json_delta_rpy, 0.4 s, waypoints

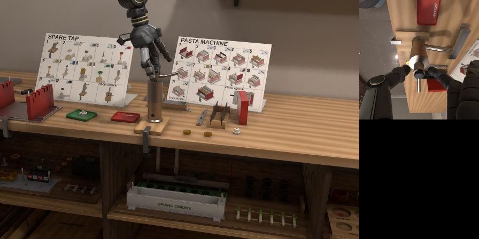R 667 -420 207, 4 -28 -96, 100 3 4, 44, tips 0 -35 176, 30 122 159, 0 32 178, -30 125 157. Camera -794 -851 600, 91 21 -35, 23 -97 3

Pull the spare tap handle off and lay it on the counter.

{"arm": {"position": {"x": 0.1, "y": -0.3, "z": -0.2}, "rotation": {"roll": 0.0, "pitch": 0.1, "yaw": 4.5}, "grip": 0.24, "thumb": {"thumb_x": 0.0, "thumb_y": 5.0, "thumb_z": 0.0}, "index": {"index_x": 0.0, "index_y": 3.0, "index_z": -3.0}, "middle": {"middle_x": 0.0, "middle_y": -4.0, "middle_z": 0.0}, "ring": {"ring_x": 0.0, "ring_y": 0.0, "ring_z": 0.3}}}
